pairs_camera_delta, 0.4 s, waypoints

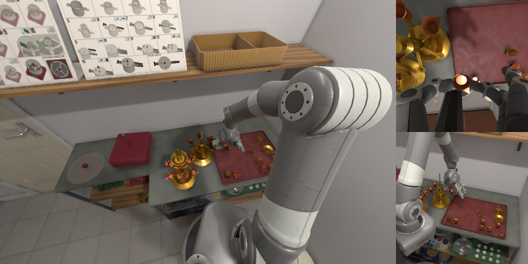R 171 95 818, 3 64 77, 100 -7 2, 31, tips 0 -29 158, 30 96 176, 0 25 160, -30 101 174. Base. Head 18 50. Camera 908, 0 -64 -77

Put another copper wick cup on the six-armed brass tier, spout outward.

position x=-68 y=-9 z=+43 rotation rx=-0.1 ry=-19.8 rz=-22.6 grip=-15 thumb thumb_x=+0 thumb_y=+6 thumb_z=-3 index index_x=+0 index_y=-1 index_z=+1 middle middle_x=+0 middle_y=-9 middle_z=-4 ring ring_x=+0 ring_y=-5 ring_z=+2 | base forward=+0 left=+0 turn_left=+0.0
